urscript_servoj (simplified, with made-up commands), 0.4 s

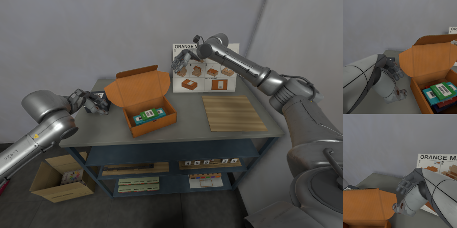R joints 55 59 -38 89 79 -51 54, 794 -276 1064, 7 67 -74, 99 -11 -1, 34, tips 14 26 134, 25 76 135, 7 76 136, -12 76 131. L joints 43 45 -42 120 34 -68 89, 673 96 993, 13 -56 -82, -99 -15 -6, 34, tips 14 -25 133, 25 -75 135, 7 -76 135, -12 -77 131. Torso joints 705. Base. Head -19 44. Camera 134 -28 1408, 68 -23 -69, -32 -95 0
right: servoj([0.9626, 1.0324, -0.6547, 1.5456, 1.3819, -0.8978, 0.9484])
right: rq_move(171)
right: set_thumb([0.014, 0.026, 0.134])
right: set_index([0.025, 0.076, 0.135])
right: set_middle([0.007, 0.076, 0.136])
right: set_ring([-0.012, 0.076, 0.131])
left: servoj([0.7551, 0.7857, -0.7347, 2.0861, 0.5848, -1.1871, 1.5454])
left: rq_move(172)
left: set_thumb([0.014, -0.025, 0.133])
left: set_index([0.025, -0.075, 0.135])
left: set_middle([0.007, -0.076, 0.135])
left: set_ring([-0.012, -0.077, 0.131])
set_torso([0.705])
set_base([0.000, 0.000, 0.0000])
set_head([-0.3301, 0.7592])

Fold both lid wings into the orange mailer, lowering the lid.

right: servoj([1.0529, 0.8711, -0.5960, 1.1021, 1.7248, -1.0165, 0.3348])
left: servoj([0.8525, 0.7697, -0.6718, 1.8195, 0.8112, -1.0102, 1.4291])
left: rq_move(171)
left: set_ring([-0.012, -0.077, 0.132])
set_torso([0.706])
set_base([0.000, 0.000, -0.0002])
set_head([-0.3281, 0.7589])
